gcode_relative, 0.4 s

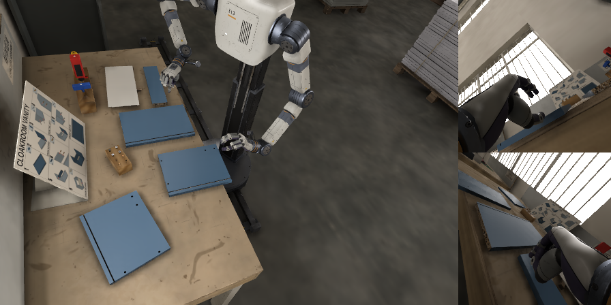R 281 -257 915, 46 12 -88, 85 22 48, 0, tips 21 44 80, 18 48 125, 6 44 75, -10 41 66, -23 39 60. L 367 177 900, 81 -53 -24, -19 16 -97, 42, tips 15 -18 124, 24 -75 125, 6 -75 125, -10 -40 66, -21 -39 60. Base. Camera 1145 578 1888, -59 -27 -76, -59 79 16

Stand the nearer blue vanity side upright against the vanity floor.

T1 G91 G1 X-0.4 Y-0.1 Z-0.2 A-0.2 B0.0 C-0.1 S0.0
T2 G91 G1 X15.4 Y36.8 Z-34.0 A-7.0 B-8.9 C3.0 S42.3
